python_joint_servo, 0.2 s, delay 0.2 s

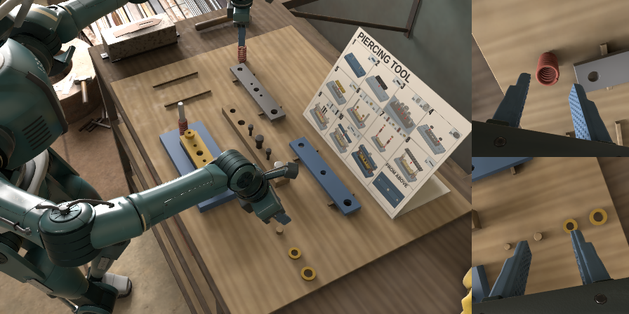R joints 106 30 -111 72 -81 54 17, 658 -158 177, 45 20 -87, 41 -91 0, 44. L joints 95 53 -104 40 -80 86 -13, 542 548 107, 0 0 -100, 0 -100 0, 44. Torso joints 427. Base. Camera 605 -768 1065, -4 65 -76, 100 6 -1
right.servo_j([1.852, 0.529, -1.940, 1.259, -1.415, 0.942, 0.298])
right.gripper.move(0.044)
left.servo_j([1.656, 0.917, -1.817, 0.706, -1.398, 1.494, -0.221])
left.gripper.move(0.044)
torso.move(0.427)
base.move(0.000, 0.000, 0.000)

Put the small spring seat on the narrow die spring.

right.servo_j([1.698, 0.460, -1.988, 1.103, -1.501, 0.811, 0.391])
